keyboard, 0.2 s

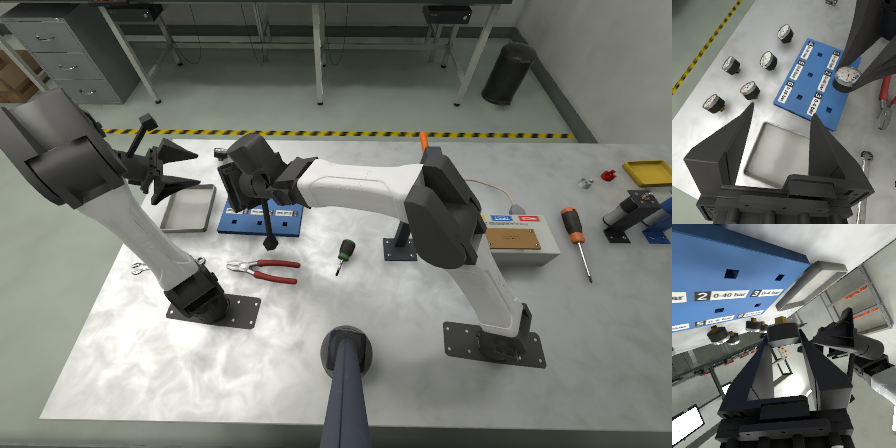R -227 536 411, -69 54 47, -68 -28 -68, 39. L -340 500 482, 70 65 29, 25 16 -95, 75. Camera 632, 0 84 54, 100 0 0

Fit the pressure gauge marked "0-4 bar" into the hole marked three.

R> a7 f7 i4 q5 l5 x10 L> x1
